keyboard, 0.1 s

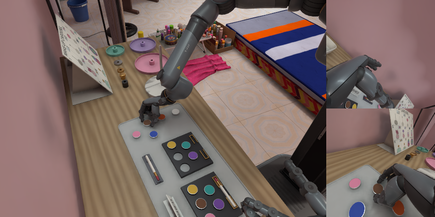R -92 743 663, -25 91 -34, -74 5 67, 17, tips 17 23 124, 26 70 125, 6 44 75, -13 40 66. L 189 436 215, -61 -7 79, 79 -16 59, 96, tips 17 13 122, 29 -106 124, 6 -107 125, -18 -107 121. Camera 1544, -3 71 70, 100 4 0

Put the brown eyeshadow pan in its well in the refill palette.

R> z2 thumb 0 1 0 index 0 -3 0
